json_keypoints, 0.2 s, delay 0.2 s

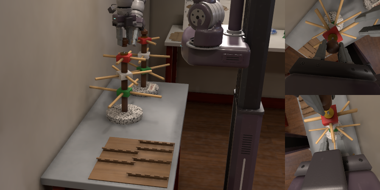R 401 -122 334, 6 57 -82, 99 -10 0, 28. L 408 -23 363, 0 2 -100, -74 -67 -1, 36. Base. Camera 70 1538 763, 15 -91 -38, -99 -17 1
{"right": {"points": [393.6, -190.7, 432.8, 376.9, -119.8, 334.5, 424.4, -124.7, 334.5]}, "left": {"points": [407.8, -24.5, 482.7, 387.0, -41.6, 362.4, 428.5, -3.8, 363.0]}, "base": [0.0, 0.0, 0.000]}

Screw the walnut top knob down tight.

{"right": {"points": [393.4, -190.0, 433.0, 376.6, -119.2, 334.7, 424.1, -124.1, 334.7]}, "left": {"points": [406.3, -27.5, 473.9, 389.9, -42.9, 353.8, 422.9, -10.4, 354.1]}, "base": [-0.1, 0.2, 0.000]}
